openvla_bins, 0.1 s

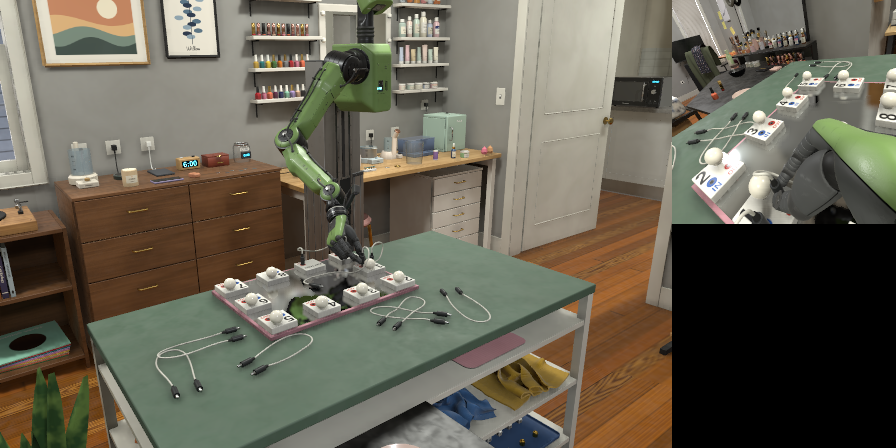R 66 93 1475, 64 76 -13, -56 34 -76, 0, tips 13 37 124, 16 58 125, 6 44 66, -10 42 59. Base. Camera 1415, -2 -96 -29

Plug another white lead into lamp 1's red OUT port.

128 128 128 128 128 128 0 128 130 127 128 126 127 128 129 127 128 129 127 128 128 128
